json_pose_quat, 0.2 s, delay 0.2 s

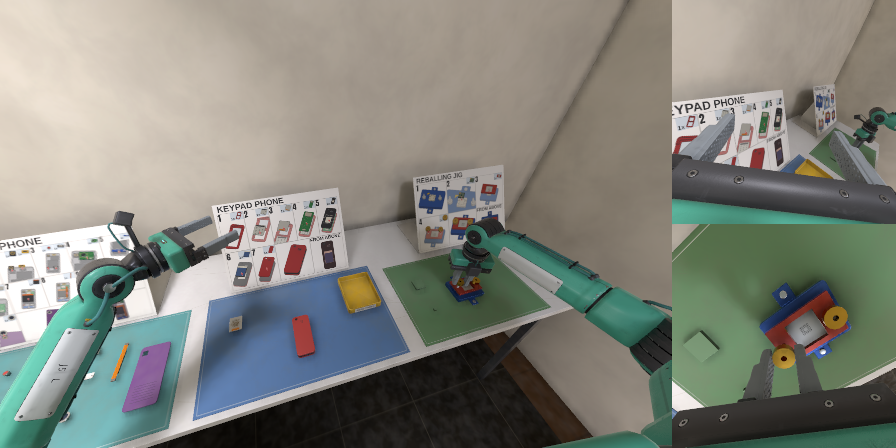R 581 -485 883, 0 -1 -100, -30 -95 1, 24. L 603 195 1167, 68 -73 -7, -72 -68 14, 110. Base. Camera 140 -13 1525, 77 -11 -63, -14 -99 0
{"right": {"position": [0.581, -0.485, 0.883], "rotation": [0.004, 0.988, -0.152, 0.003], "gripper": 0.024}, "left": {"position": [0.603, 0.195, 1.167], "rotation": [0.315, 0.690, -0.245, 0.604], "gripper": 0.110}, "base": [0.000, 0.000, 0.000]}

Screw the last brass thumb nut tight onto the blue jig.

{"right": {"position": [0.581, -0.486, 0.880], "rotation": [0.005, 0.989, -0.150, 0.003], "gripper": 0.021}, "left": {"rotation": [0.315, 0.690, -0.245, 0.605]}}
